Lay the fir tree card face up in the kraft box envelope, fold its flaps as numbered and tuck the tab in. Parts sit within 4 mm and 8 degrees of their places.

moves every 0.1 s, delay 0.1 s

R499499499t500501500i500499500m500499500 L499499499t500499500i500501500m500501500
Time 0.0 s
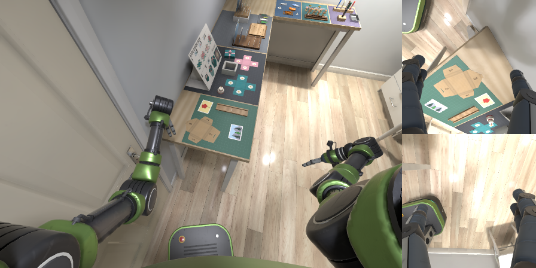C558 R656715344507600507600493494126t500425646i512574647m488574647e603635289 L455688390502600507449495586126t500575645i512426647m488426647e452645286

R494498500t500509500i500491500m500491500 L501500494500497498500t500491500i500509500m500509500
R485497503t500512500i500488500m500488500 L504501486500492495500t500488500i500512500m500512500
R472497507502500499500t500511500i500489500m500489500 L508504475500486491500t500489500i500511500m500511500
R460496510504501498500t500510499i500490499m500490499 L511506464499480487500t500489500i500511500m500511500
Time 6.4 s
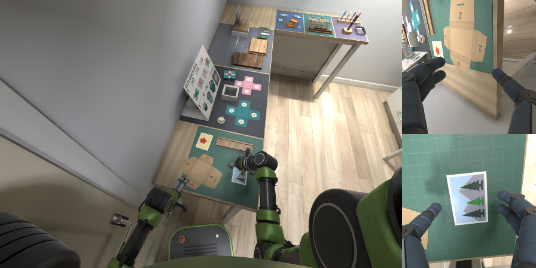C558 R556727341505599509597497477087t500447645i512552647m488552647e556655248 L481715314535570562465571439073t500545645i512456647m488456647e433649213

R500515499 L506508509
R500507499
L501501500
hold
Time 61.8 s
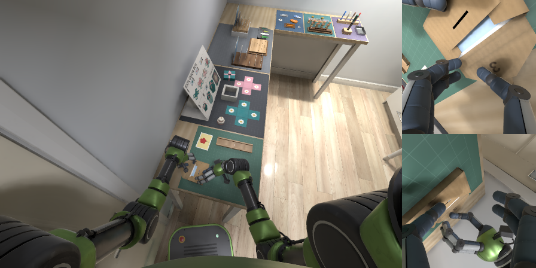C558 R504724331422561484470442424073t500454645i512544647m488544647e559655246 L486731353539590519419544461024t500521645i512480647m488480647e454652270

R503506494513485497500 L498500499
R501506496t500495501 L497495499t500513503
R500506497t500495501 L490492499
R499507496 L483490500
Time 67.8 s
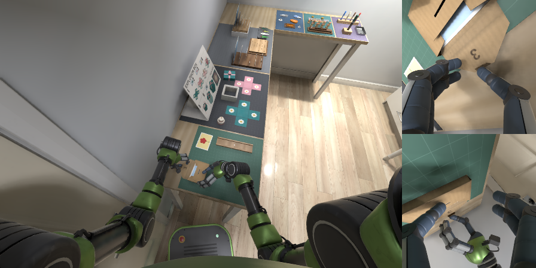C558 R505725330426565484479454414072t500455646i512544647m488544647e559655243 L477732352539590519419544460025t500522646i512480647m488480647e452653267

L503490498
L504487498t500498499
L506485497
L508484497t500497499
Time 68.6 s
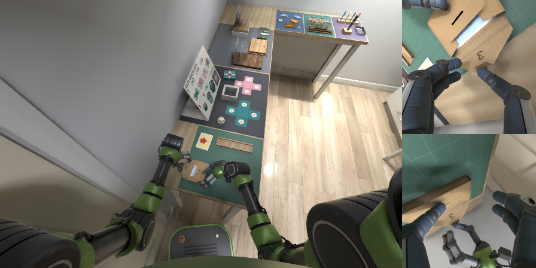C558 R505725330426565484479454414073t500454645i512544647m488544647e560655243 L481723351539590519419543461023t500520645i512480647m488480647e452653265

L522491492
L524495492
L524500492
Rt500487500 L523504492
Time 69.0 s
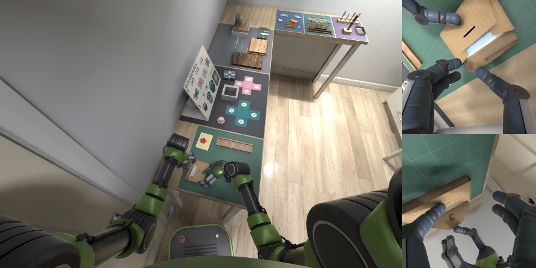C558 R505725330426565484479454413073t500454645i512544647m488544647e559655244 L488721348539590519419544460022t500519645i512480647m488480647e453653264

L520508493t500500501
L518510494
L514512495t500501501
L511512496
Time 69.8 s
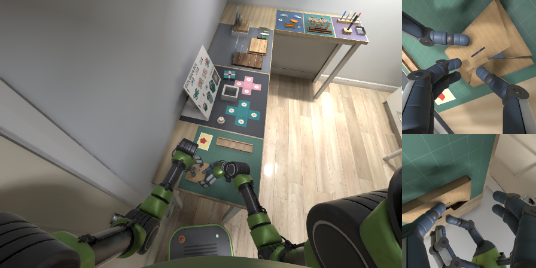C558 R505725330426565484479454413072t500455646i512544647m488544647e559655243 L496726346540589520420545461023t500520646i512480647m488480647e455653263

L480506490505500488500
L476508488507500486500
L475509488507500486500
L477509489506500489500t500501499
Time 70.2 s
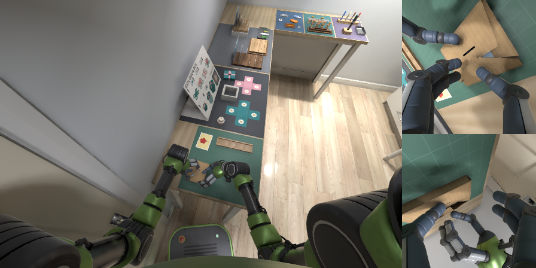C558 R505725330426565484479454413073t500454645i512544647m488544647e559655244 L490728343551582525426557464023t500520646i512480647m488480647e450655254

L480508492503500494500
L485507496500500500500t500502500
L490506500497500507500
Rt500488500 L493505503494500512500
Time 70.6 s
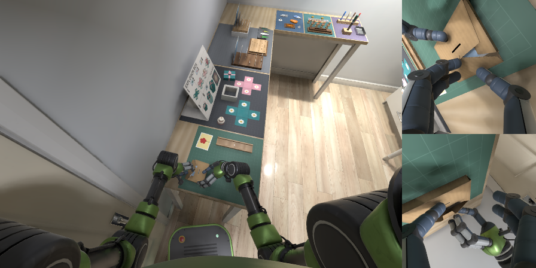C558 R505725330426565484479454413073t500454645i512544647m488544647e560655244 L485730341554580526428560465024t500521645i512480647m488480647e448655251

L497505504493500514500
L499505504494500513500t500499500i500501500
L500504503496500509500t500499500
Rt500488499 L500502501
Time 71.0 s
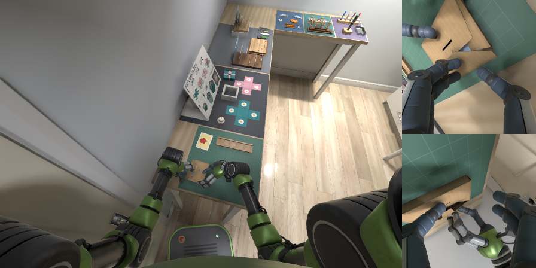C558 R505725330426565484479454413072t500455646i512544647m488544647e559655243 L483732342543588521421548462023t500520645i512480647m488480647e450655256

hold
hold
hold
L503501499499499501500t500501501
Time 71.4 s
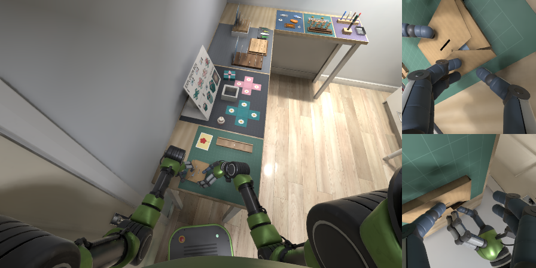C558 R505725330426565484479454413073t500454645i512544647m488544647e559655244 L483732342541589520420546461023t500520645i512480647m488480647e451655257

L506501498499499502500
L507501497t500502501
L506501497
L505499498
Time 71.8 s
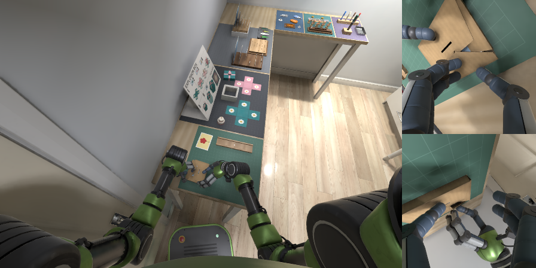C558 R505725330426565484479454413073t500454645i512544647m488544647e559655244 L485732341539590520420544460023t500520646i512481647m488480647e451655257

L504497498
Rt500488500 L503495498500500499500
Rt500488500 L503494497500500498500
L503493497501500497500
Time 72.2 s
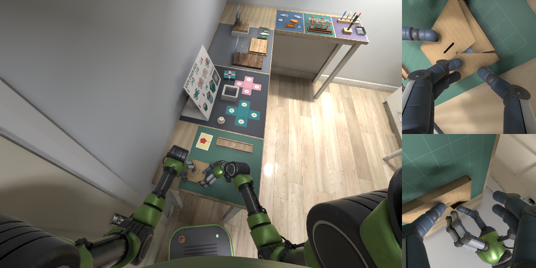C558 R505725330426565484479454414072t500455645i512544647m488544647e560655243 L486730341540590520420544460025t500523646i512481647m488480647e451655256

R499507496 L504494496501500497500t500498499
L504494496501500497500
L505495496501500496500t500497499
L505496496
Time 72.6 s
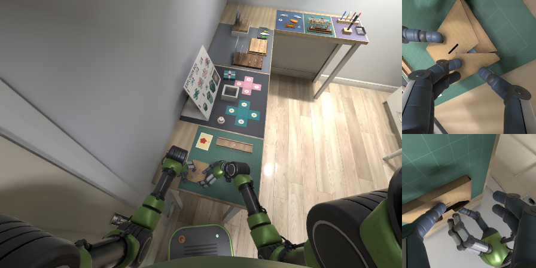C558 R505725330426565484479454414072t500455645i512544647m488544647e560655243 L487729340542588522421547461025t500523646i512481647m488480647e451655255

L506497497501500496500t500497499
Lt500497499
Lt500496499
L498499501
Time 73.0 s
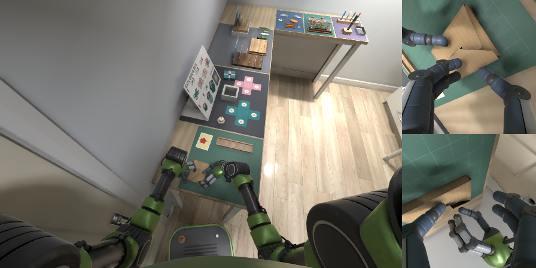C558 R505725330426565484479454414072t500455645i512544647m488544647e559655243 L488728340545587522422550462024t500522646i512481647m488480647e450655254

Rt500488500 L493500503501500498500
L490503504
L489506503
L491508503
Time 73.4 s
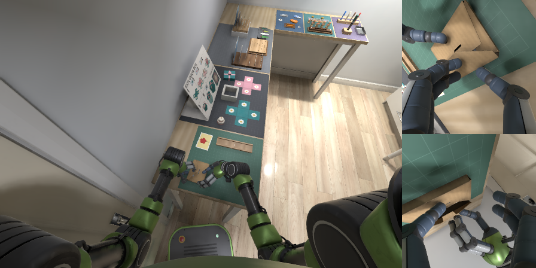C558 R505725330426565484479454413073t500454645i512544647m488544647e559655243 L486729341546586523423551462021t500519645i512481647m488480647e450655253

L494509502t500501500
L498507501t500502501
L502505499
L505502498
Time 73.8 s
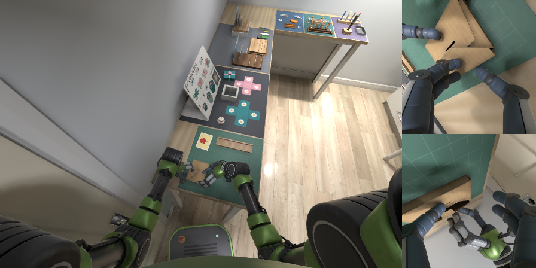C558 R505725330426565484479454413072t500455645i512544647m488544647e559655243 L484731341546586523423552462023t500520646i512481647m488480647e450655254

L507500497i500499500
L506499498
L505499498
hold
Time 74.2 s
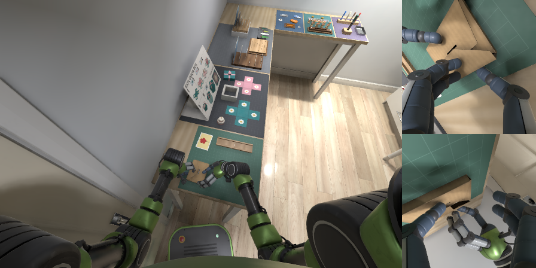C558 R505725330426565484479454413072t500455645i512544647m488544647e559655243 L486731340546586523423551462024t500521646i512480647m488480647e450655254

hold
Lt500500499
hold
hold
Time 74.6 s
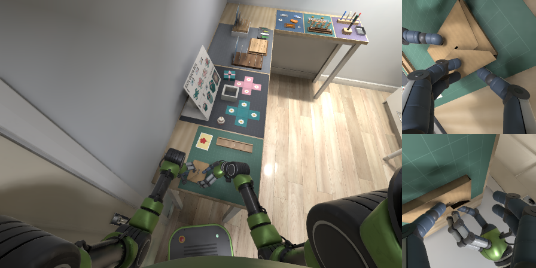C558 R505725330426565484479454413072t500455645i512544647m488544647e559655243 L487731340546586523423552462024t500521645i512480647m488480647e450655254

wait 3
L500500499500499500500t500499500
L501500498501499501500
L501500498502499503500
L501500498505500505500
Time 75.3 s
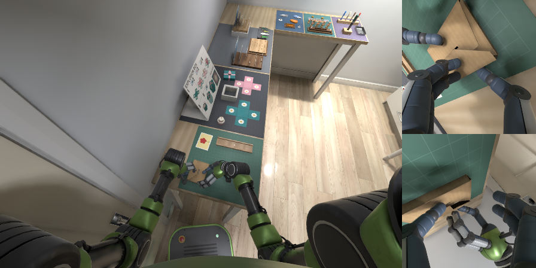C558 R505725330426565484479454413072t500455645i512544647m488544647e559655243 L487731340545586524423551462024t500521645i512480647m488480647e450655253

L502500498507501507500t500499501
L503500498509501509500
Rt500488501 L504501497511502511500
L504501497513502513500
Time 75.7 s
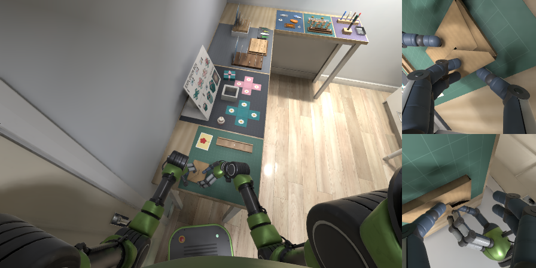C558 R505725330426565484479454413073t500455645i512544647m488544647e559655243 L487731339539587530419548466023t500521646i512480647m488480647e449655250

Rt500488500 L504502497514502514500
L504503496514502514500i500501500
L503504496513502514500t500499499
R500500501500500500500 L500500501499500500500i500501501
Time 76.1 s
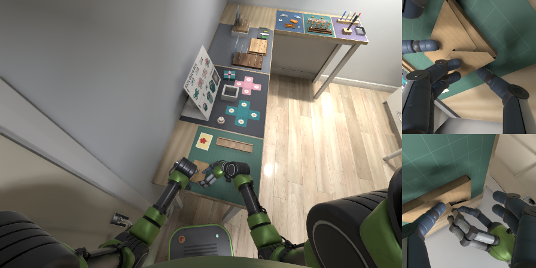C558 R505725330426565484479455413073t500454646i512544647m488544647e559655244 L488730339527587542412540474024t500521646i512480646m488480647e448656247

L498502502496500497500t500500499
Rt500489499
Lt500501500i500502501
Rt500492499 L500502501499500500500
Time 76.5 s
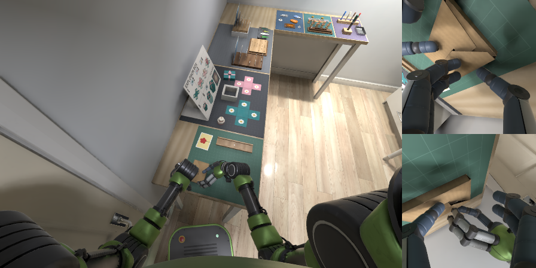C558 R505725330426565485479455413076t500451646i512544647m488544647e560655243 L488730339528587541412541474023t500520645i512481646m488480647e448655247

Li500501501
Rt500494499 Li500500501
Rt500495499
Rt500496499 Li500499501
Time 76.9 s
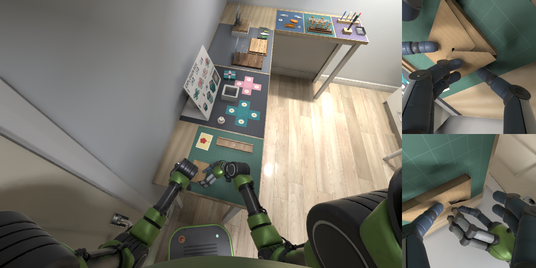C558 R505725330426565484479455413077t500450646i512544647m488544647e560655243 L488730339528587541413541474023t500521645i512482647m488480647e449655247

Rt500497499 Lt500499500
Rt500498499 Li500498501
hold
Rt500499500
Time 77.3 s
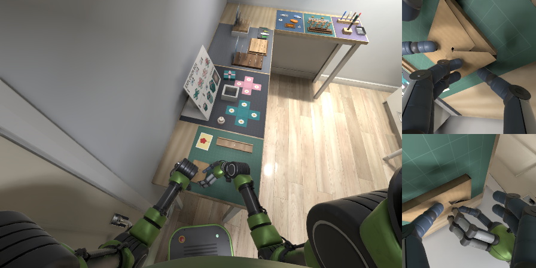C558 R505725330426565484479455413076t500451645i512544647m488544647e560655243 L488730339528587541412540474023t500521645i512482647m488480647e449655247

L501501499t500498500i500497500
Rt500500501
R500501499t500501501 L500501500498499498500
R499502498 L498501501494498495500i500497501
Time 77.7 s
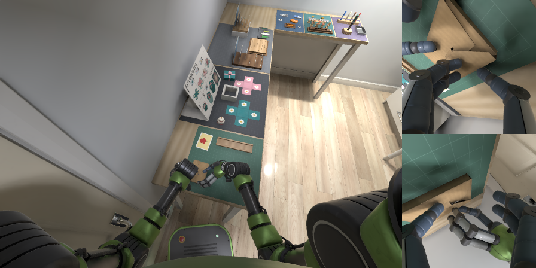C558 R505725330426565484479455413075t500452645i512544647m488544647e560655243 L488730339528587540412540474023t500520646i512481646m488480647e448655247

R499503497t500501500 L497501502491498492500
R499504497t500501500 L496501502491498492500
R499504496t500501500 L497501501i500501500
R499504496t500501500 L498500500497499497500
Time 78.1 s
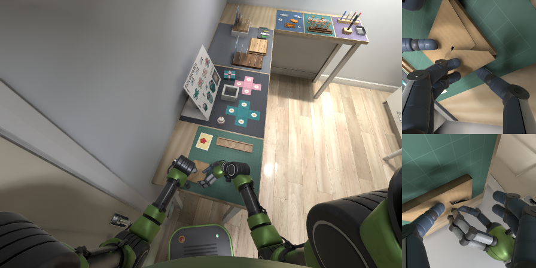C558 R505725330426565485479455413074t500453645i512544647m488544647e559655242 L487731339534588534416544468023t500520645i512479647m488480647e449655249

Rt500501500 Lt500501500
hold
hold
hold
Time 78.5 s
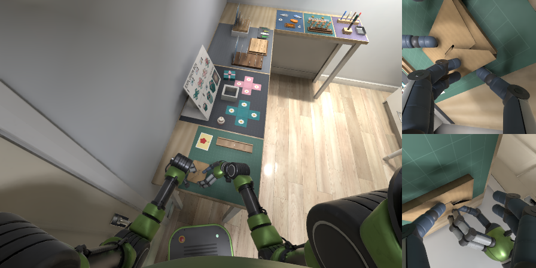C558 R505726330426565485479456413073t500454645i512544647m488544647e560655242 L487731339535588533417545467024t500521646i512480647m488480647e449655249

hold
hold
Rt500500501 L500500498502501502500
R499504496 L501500497504501504500
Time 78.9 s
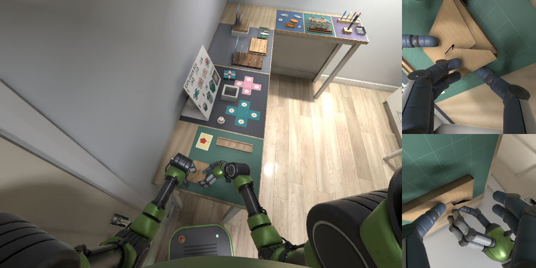C558 R505726330426565485479456413072t500455645i512544647m488544647e560655242 L487731339535588533417545467024t500521646i512480647m488480647e449655249

R499505497 L501501496505501505500
R499506497 L502501497505501506500
L502501497505501505500i500501499
L502501498504501505500
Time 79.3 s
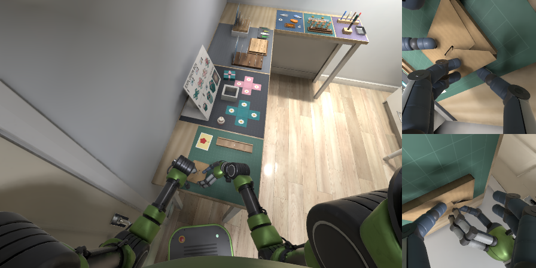C558 R505726330426565486479456413070t500457646i512544647m488544647e559655243 L487731339530588537414542471024t500521646i512480647m488480647e449655248

L501500498
Rt500497501 L501500498502500502500
Rt500496501 Li500501500
L500500499
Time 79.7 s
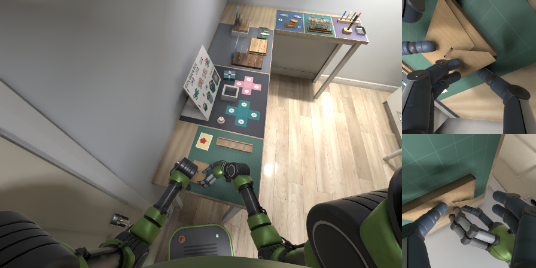C558 R505726330426565486479457412070t500457646i512544647m488544647e559655243 L487731339527588539413540472024t500521646i512480646m488480647e449655247

Rt500495500
Rt500494500
hold
Rt500494500 L500500499
Rt500493500 L501500498501500501500
R499505496 L502500498t500499500
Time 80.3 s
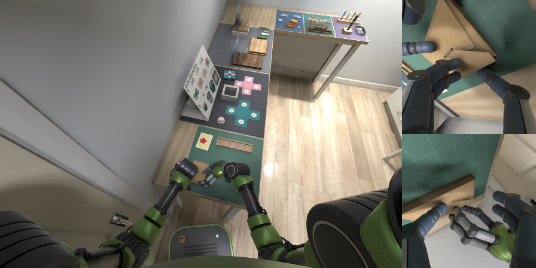C558 R505726330426565486479457412070t500457646i512544647m488544647e560655243 L487731339527588540413540472024t500521646i512480646m488480647e449655247

Rt500493500 L502500497502500502500
L502500498503501503500
Rt500492500 L502501498505501505500
L503501498506501506500
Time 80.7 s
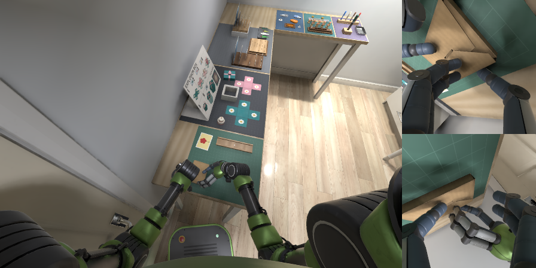C558 R505726330426565486479457412071t500456645i512544647m488544647e560655243 L488731338525587542411538474024t500521646i512481646m488480647e448655247

Rt500492500 L502502497506501507500
Rt500492500 Lt500498499i500501501
Rt500492500
hold
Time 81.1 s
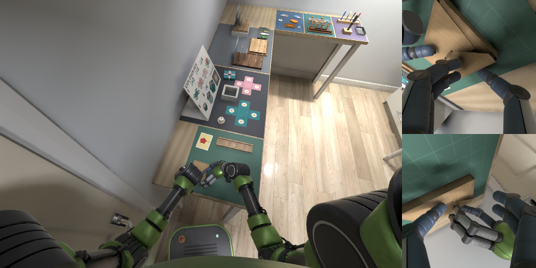C558 R505726330426565486479457412072t500456645i512544647m488544647e560655243 L488731338520586547409534476025t500522646i512481646m488480647e448655246

Rt500492500 L501503499t500497499
Rt500491500 L501503499500500501500
hold
Li500500501
R499504497 L500502499t500501499i500495501m500496500
R499499494t500491500 L497496499t500511499i500485501m500487500
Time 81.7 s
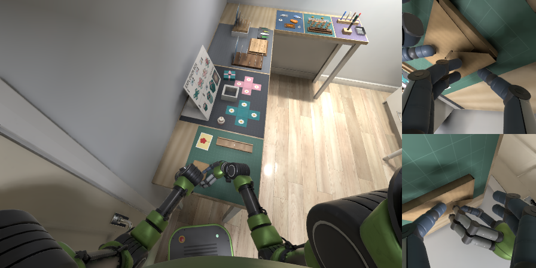C558 R505726330426565486479457412072t500455645i512544647m488544647e560655243 L488731338520586547409534476025t500522646i512481646m488480647e448655246

R499493493 L492489497500499500500t500522499i500476501m500479500
R506490504 L488480490500493495500t500524499i500472499m500479500
R514489520 L487476479500485490500t500515500i500485499m500486500
R519490535498501499500t500502500 L492478471500475483500t500505501i500495499
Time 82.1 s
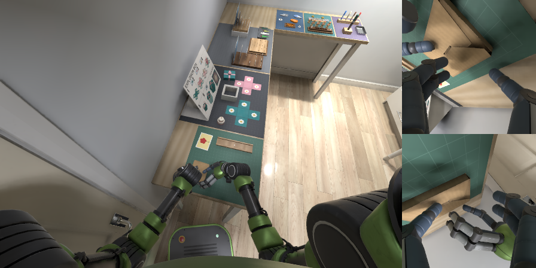C558 R506724330426565484479455413080t500447645i512544647m488544647e559655242 L485726335521585548412537471072t500545645i512454647m488458647e445655241

R518492544495502498500t500506500 L499484468501468478500i500501500
R507496550486508493500t500507500 L507492470501463474500
R495498554476515487500 L514498474500462473500
R479503552467521482500 L520504484500463474500i500501500
